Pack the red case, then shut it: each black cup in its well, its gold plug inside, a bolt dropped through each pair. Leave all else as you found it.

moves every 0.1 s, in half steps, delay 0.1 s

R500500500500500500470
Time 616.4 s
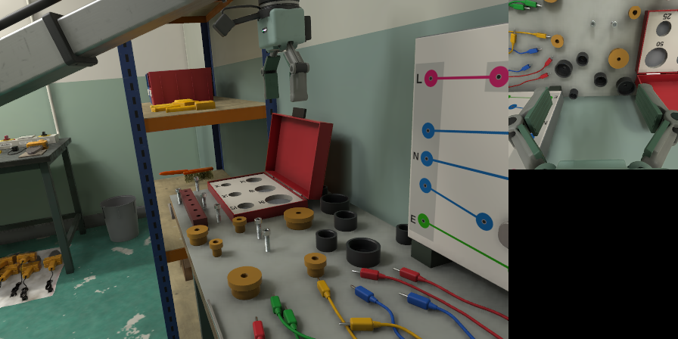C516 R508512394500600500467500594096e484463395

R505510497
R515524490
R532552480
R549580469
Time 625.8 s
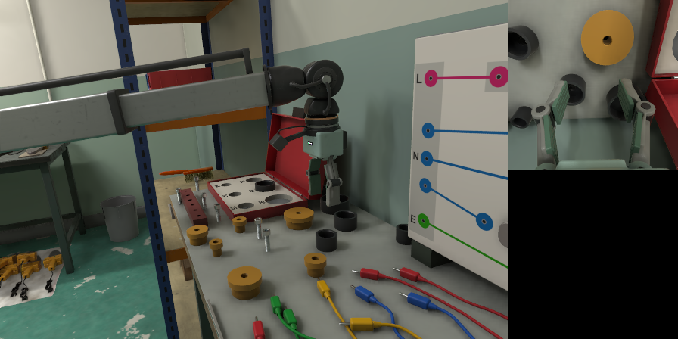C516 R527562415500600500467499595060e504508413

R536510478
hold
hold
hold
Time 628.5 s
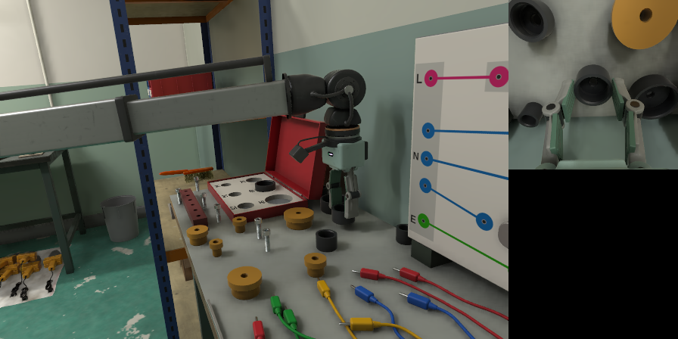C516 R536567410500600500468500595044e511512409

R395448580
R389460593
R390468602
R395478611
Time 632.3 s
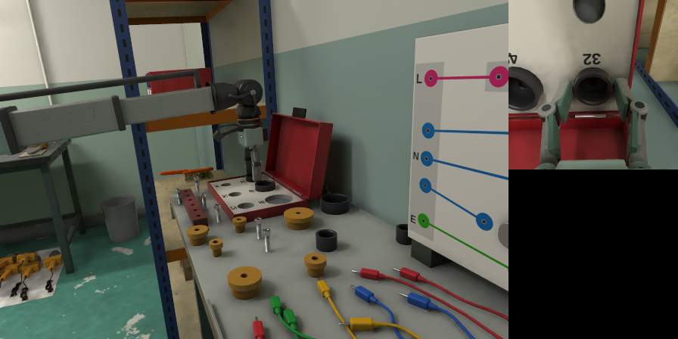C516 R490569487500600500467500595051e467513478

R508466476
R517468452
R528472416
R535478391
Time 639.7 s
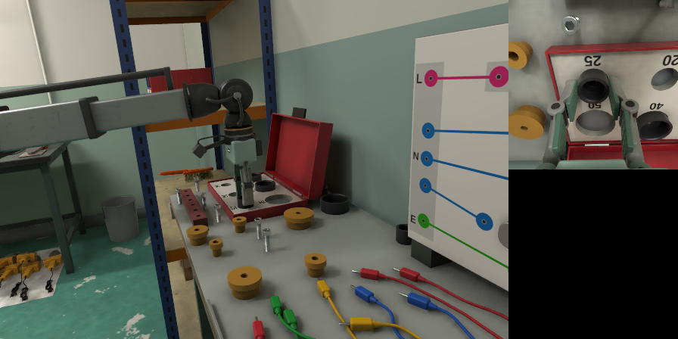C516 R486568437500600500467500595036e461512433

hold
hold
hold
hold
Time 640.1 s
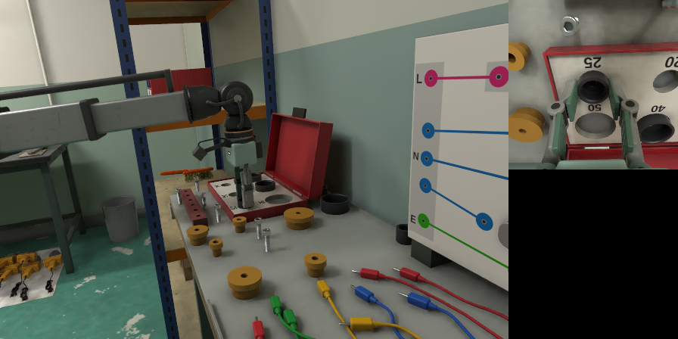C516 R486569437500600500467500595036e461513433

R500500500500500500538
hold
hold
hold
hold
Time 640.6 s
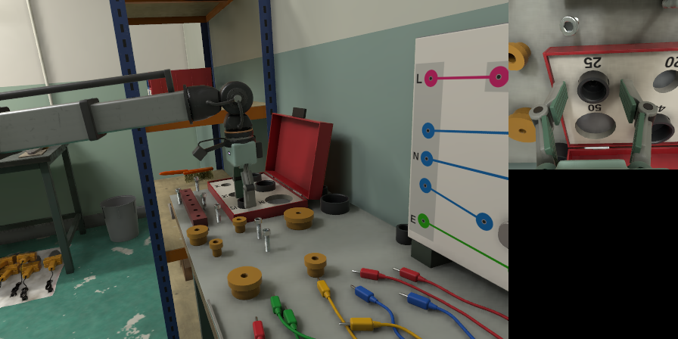C516 R486569437500600500467500595074e461513433

hold
R500494500
R503484501500498500500
R511478498504490500500
R525478494509480499500
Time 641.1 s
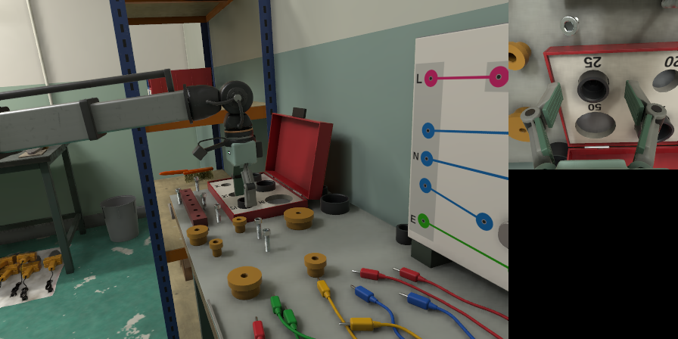C516 R486568437500600500467500595074e461513433

R539482490513470499500
R552486489516460499500
R559488489519454497500
R563490487520450494500
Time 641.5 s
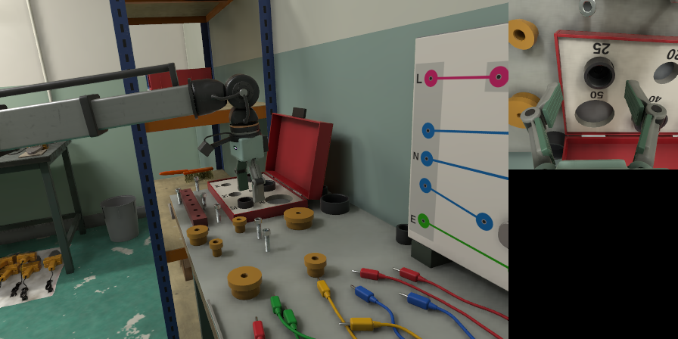C516 R490565436500600505456495590074e465510430

R564492486522450493500
R563494487521450492500
R564496486521450492500
R564498486521450489500
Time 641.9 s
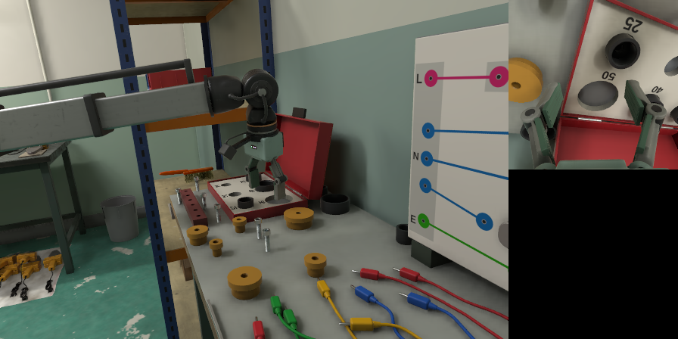C516 R500564434500599516434488574074e475510423

R567498486520452487500
R569498485520452487500
R569498485521452484500
R569500485521452484500
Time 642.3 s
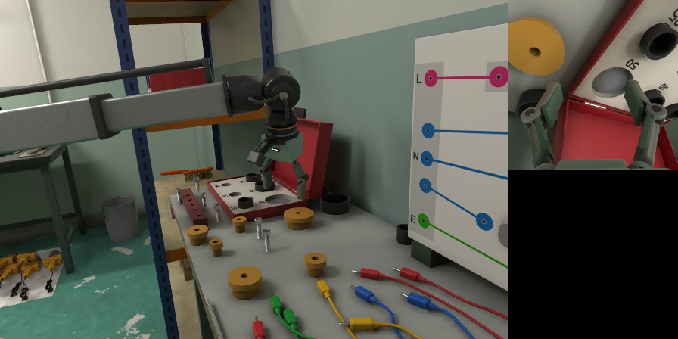C516 R509563432500596527417485553074e484510415

R570502484522452482500
R571502486522452482500
R574502486521454480500
R576502485521456480500
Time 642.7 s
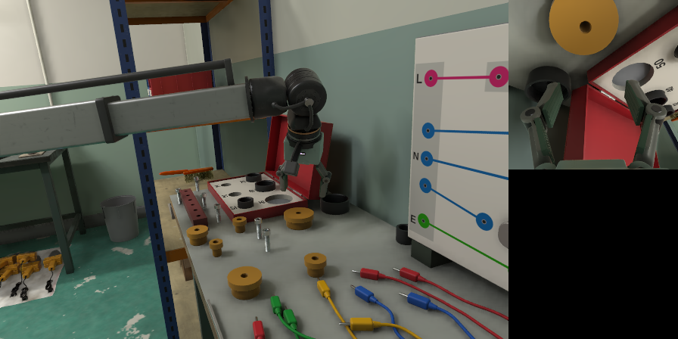C516 R520564430500593537405488529074e495512408

R574504486519460481500
R568506488517466482500
R556506491513474487500
R541506493508484490500
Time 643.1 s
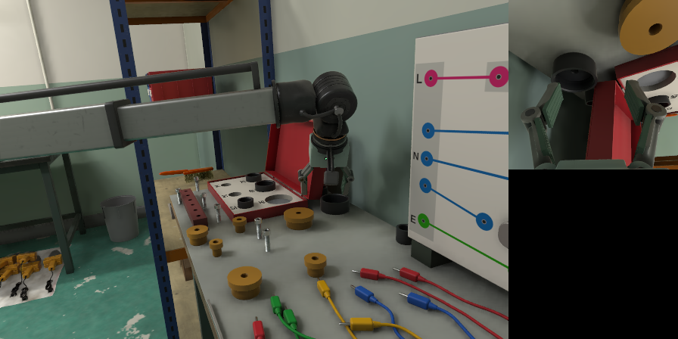C516 R530564428500589545401495509074e506515402

R526504496
hold
R507502500
hold
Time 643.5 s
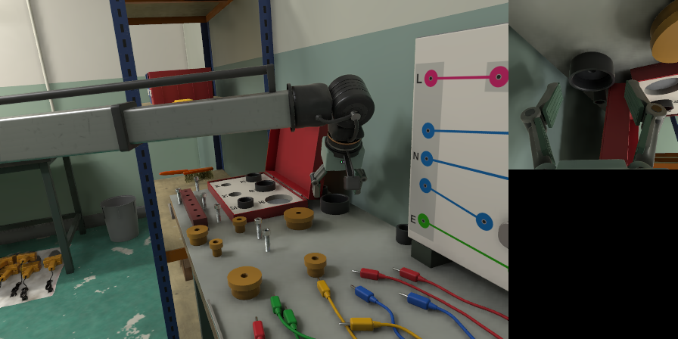C516 R536565427500587550400500500074e511516400

hold
R500500500
hold
R499506503
R500514507
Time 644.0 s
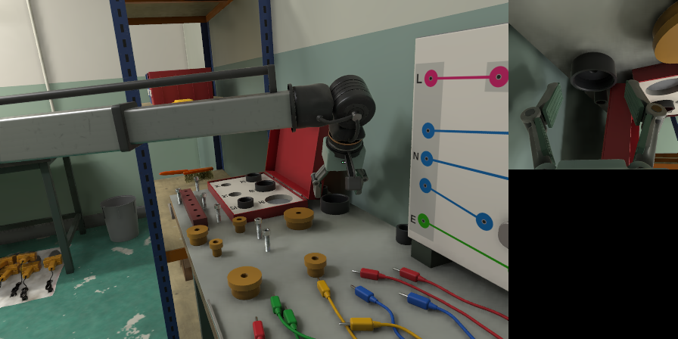C516 R537565427500587550400500500074e512516400

R500526514
R500536519
R500536519
R499530517
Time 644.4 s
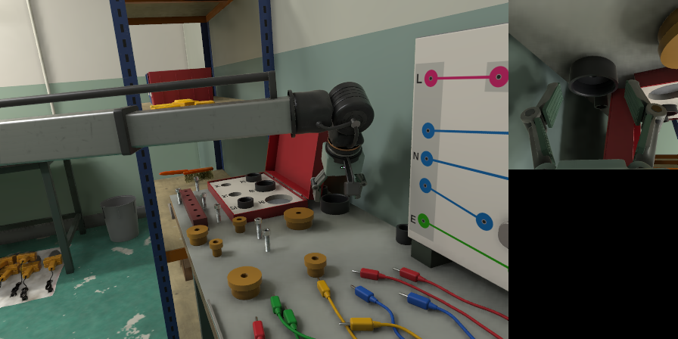C516 R537569429500587550400500500074e512519401

R500520512
hold
hold
hold
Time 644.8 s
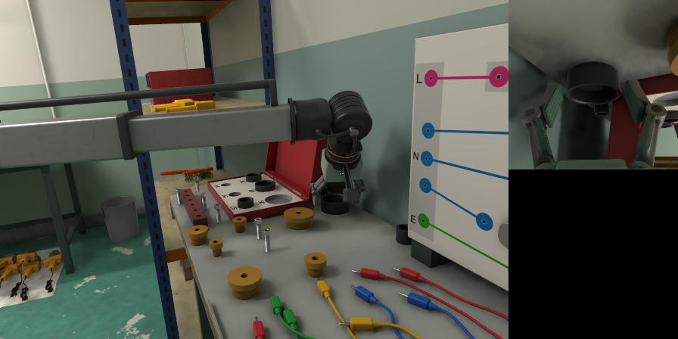C516 R537572431500587550400500500074e512522403

hold
R500500500500500500460
R500500500500500500460
R500500500500500500460
R500500500500500500460
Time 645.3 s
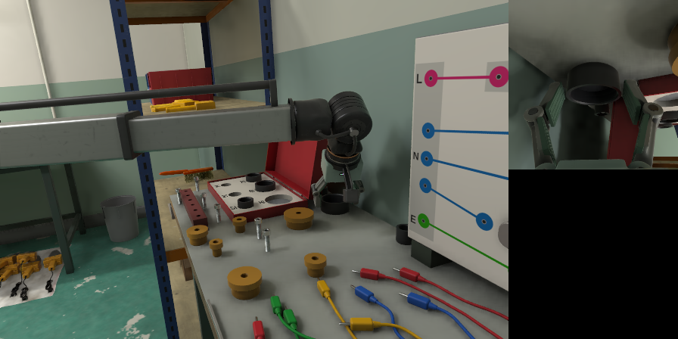C516 R537572431500587550400500500064e512523403

R500498500500500500490
R500486493500500500490
R496470482500500500490
R473450460500506500500
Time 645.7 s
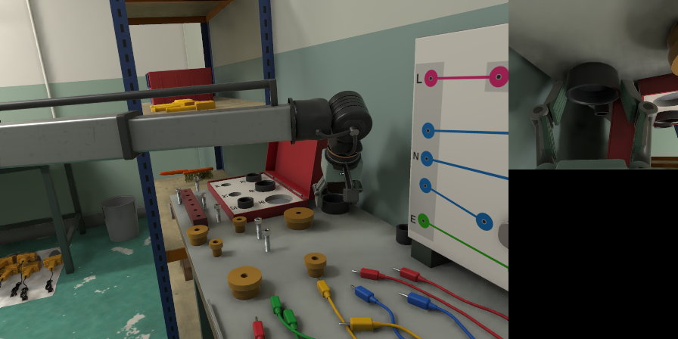C516 R537571430500587549400500500063e512522403

R446438444500514500500
R412438442498526501500
R385448456498536501500
R375466496498544501500
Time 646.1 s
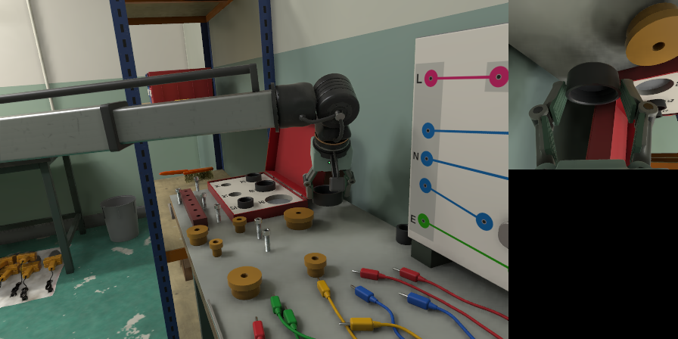C516 R529563423504587549400500507063e504515397

R376482535500546500500
R394498576502546499500
R416510603502540499500
R442518603502532499500
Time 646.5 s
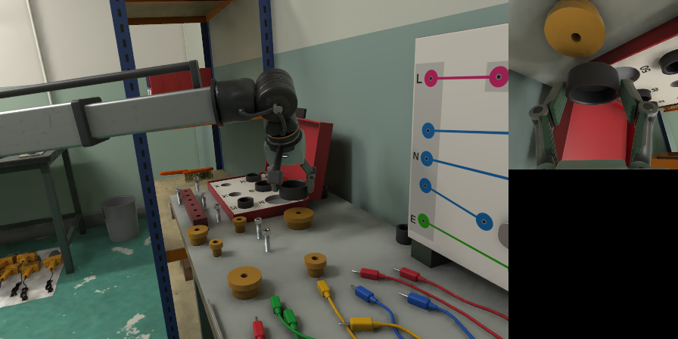C516 R513560426514587547404500528063e480512400

R462522586502524499500
R480522558
R491520534
hold
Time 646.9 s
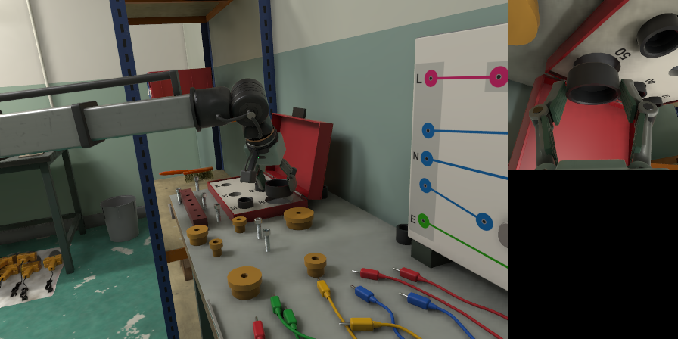C516 R505563440521587545409500542063e468515413

hold
hold
R498500501
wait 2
R498506501
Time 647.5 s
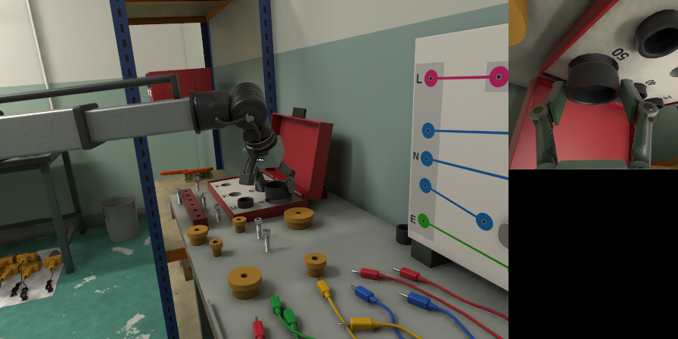C516 R504565442522587545410500543063e467516415

R498514501
R498524501
R499528498
R499526498
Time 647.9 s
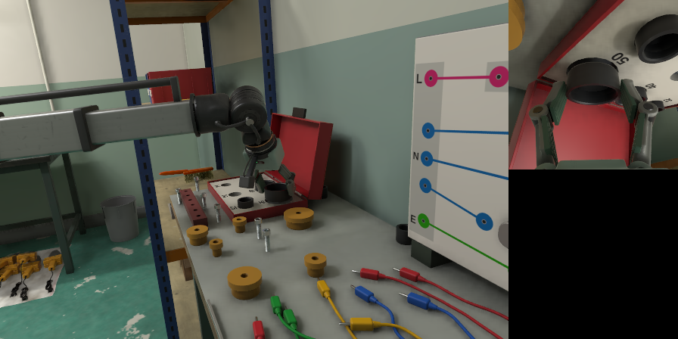C516 R504566442522587545410500543063e467518415

R499520498
R500512500
hold
hold
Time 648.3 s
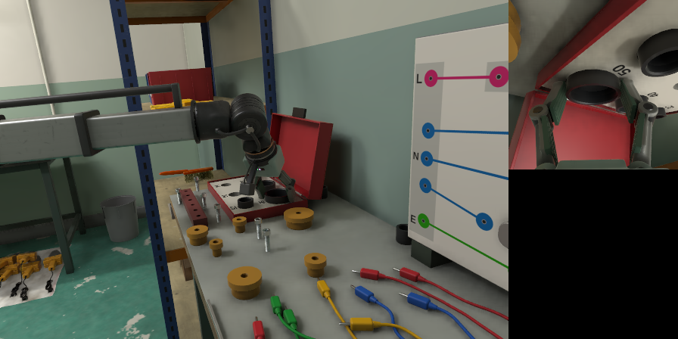C516 R504570442522587545410500543063e467521415

hold
hold
R500500500500502500510
R500500500500502500508
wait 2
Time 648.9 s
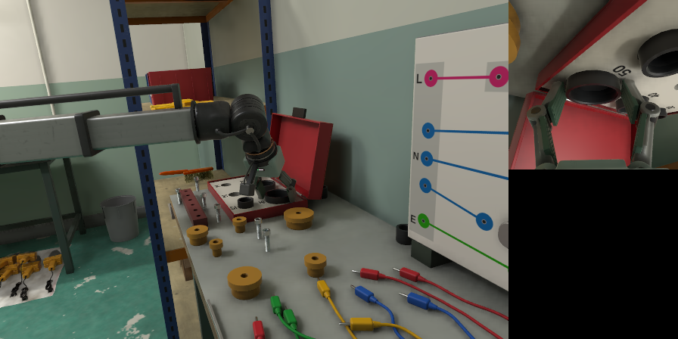C516 R504570442522587545410500543073e467521415

R500492500
R500476500
R504466495498502501500
R510464489498510504500
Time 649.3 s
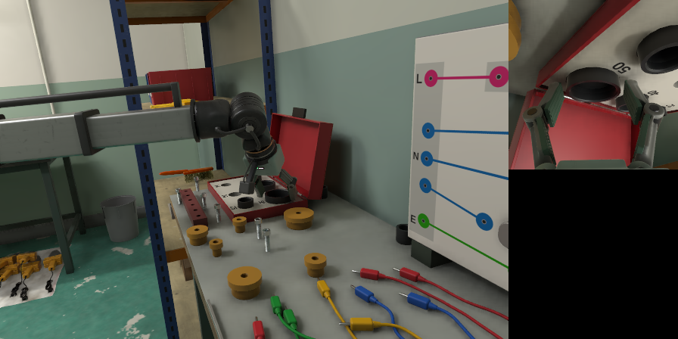C516 R504568442522587545410500544072e467520415

R521472477496520505500
R534480464495532508500
R546486452494542509500
R553488445492550510500
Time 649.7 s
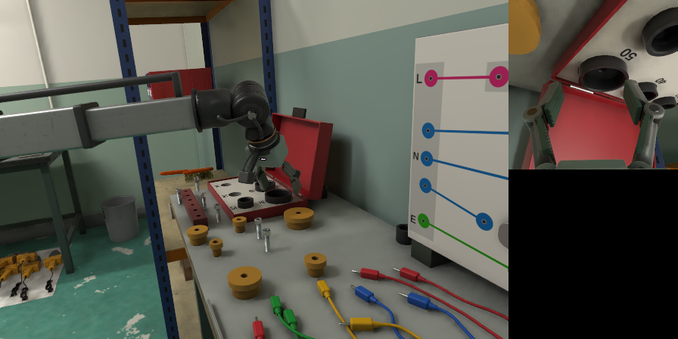C516 R507564438524588541415499553072e468515414

R555492442492552510500
R555494442493554507500
R556496439494554506500
R556496439493554504500
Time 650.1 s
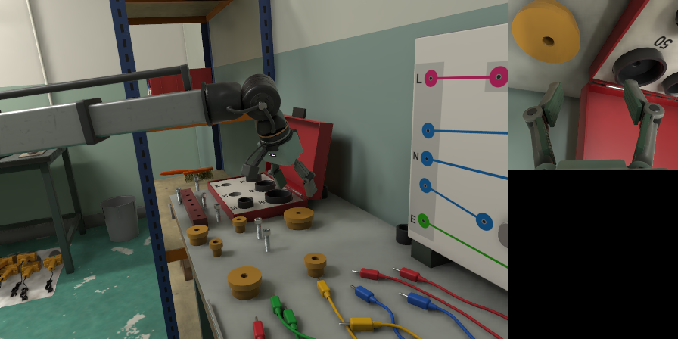C516 R516563430529591530432497573072e474513412

R558496438495554503500
R559498439495554503500
R561498438496556500500
R561500438497556499500
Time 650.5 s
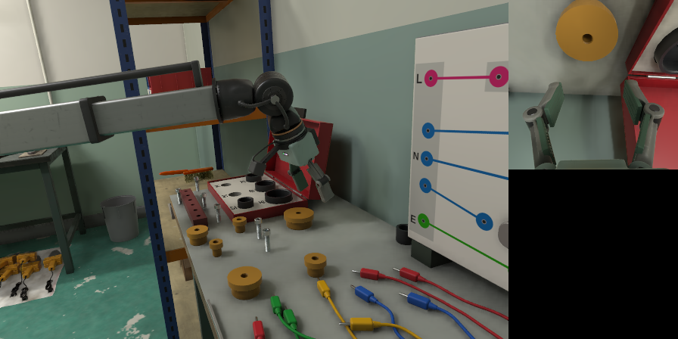C516 R523562422533592520452498588072e479511410

R559500437496556498500
R561500436498554497500
R565500434497554495500
R565502431499554494500
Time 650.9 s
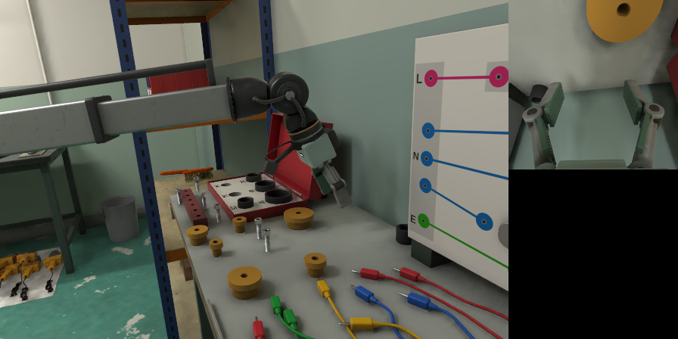C516 R533562411538592507483500598072e486511408

R569502429499554491500
R570504428499554491500
R570504430499548491500
R564506436499540491500
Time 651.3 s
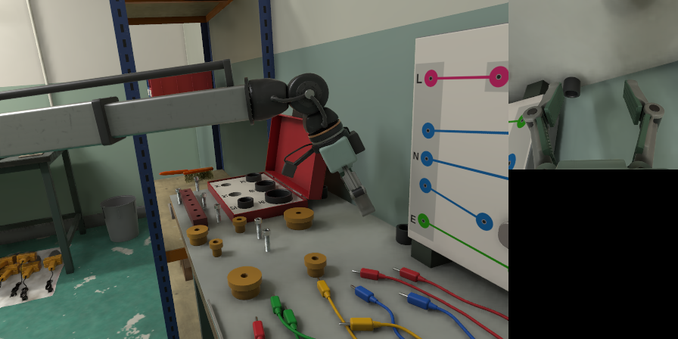C516 R544563400542591495511500599072e494512404

R552506448500528493500
R538504462499518494500
R523504476
R511502488499504498500
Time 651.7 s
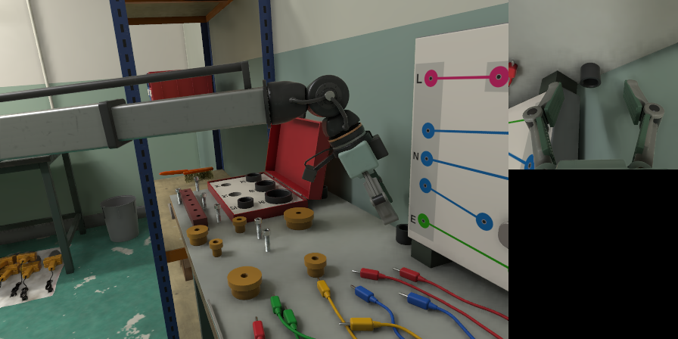C516 R552564393544589488526500597072e501514400

hold
hold
hold
R500500500500500500470
hold
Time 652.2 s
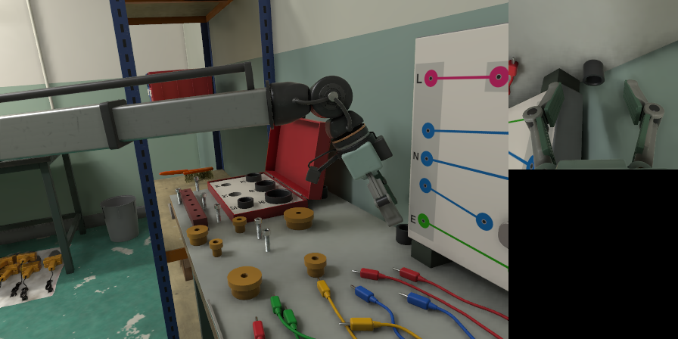C516 R553564392544589487527500596072e502514400

hold
hold
hold
hold
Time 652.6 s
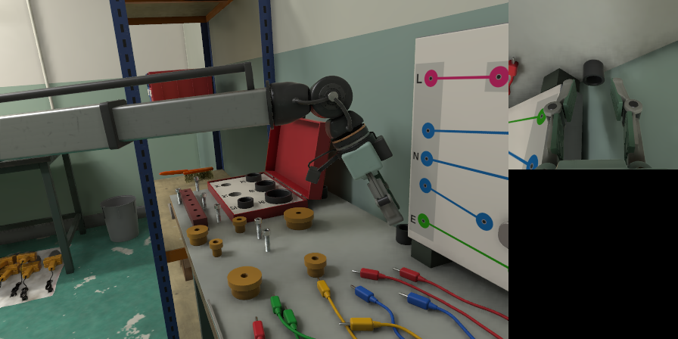C516 R553564392544589487527500596042e502514400

R502502499
R506510499
R511520498
R516532495
R520540494
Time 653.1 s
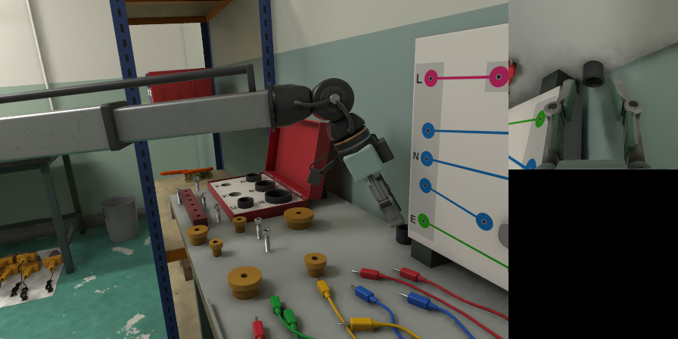C516 R553565392544589487527500596042e503515400

R517536494
R514528496
hold
hold
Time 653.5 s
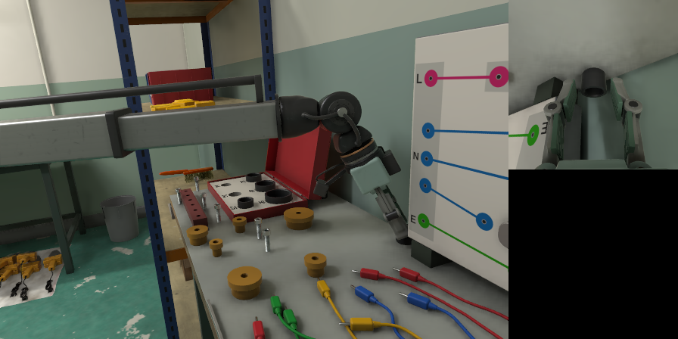C516 R556570391544589487527500596042e506520399

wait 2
R500502500500500500460
R500502500500500500460
R500500500500500500460
R500500500500500500461
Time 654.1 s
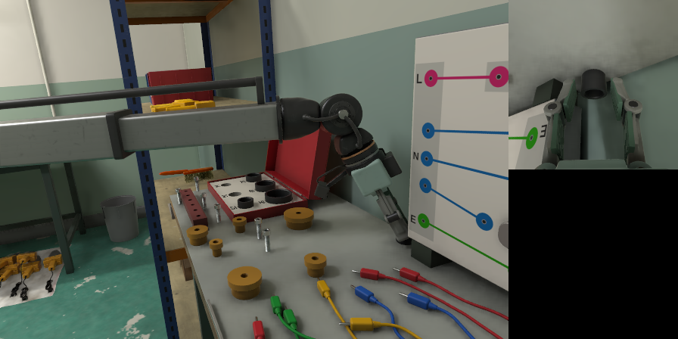C516 R556571391544589487527500596042e506521399

hold
hold
R498498501
R492486503
R484470508
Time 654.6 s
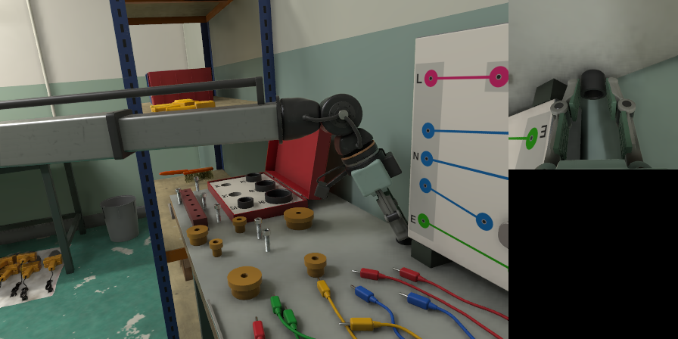C516 R556571391544589487527500596031e506521399

R460452523500498500500
R434440541500496500500
R412442563500492500500
R395450578500490500500
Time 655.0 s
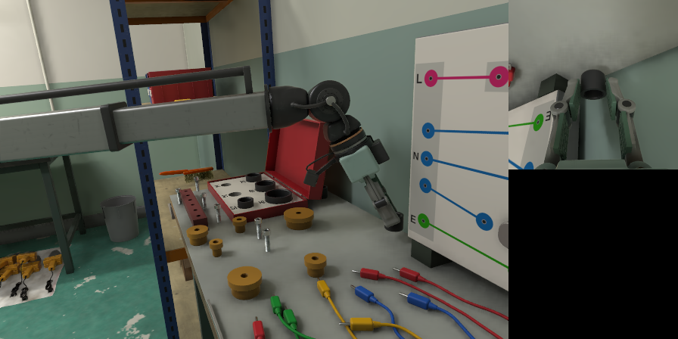C516 R550564394545589488526500597031e501516401

R390460588501488502500
R387468595501486502500
R385476596501486502500
R385482598500484500500
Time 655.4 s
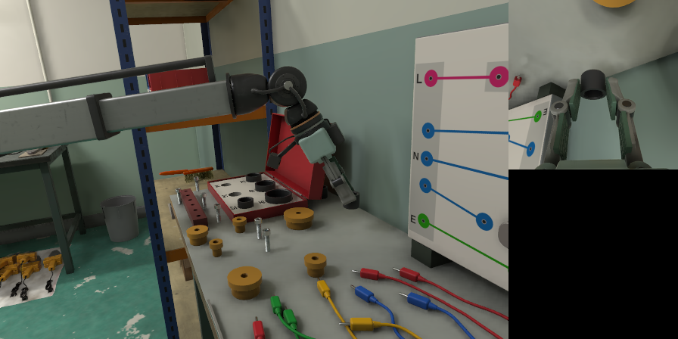C516 R536558405545589490521500598031e485510410

R385486598500484500500
R386490600500484500500
R386494600501484502500
R385498603501484502500
